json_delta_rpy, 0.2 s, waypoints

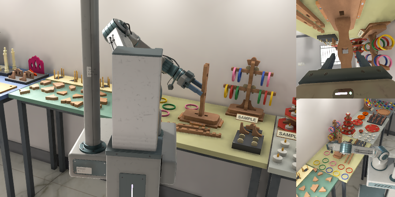R 515 -256 163, -30 -85 -44, 94 -33 0, 67. Base. Camera -1018 -86 692, 93 6 -36, 8 -100 4

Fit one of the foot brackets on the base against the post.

{"arm": {"position": {"x": 6.7, "y": 37.9, "z": 17.1}, "rotation": {"roll": 5.2, "pitch": -2.0, "yaw": 0.0}}}
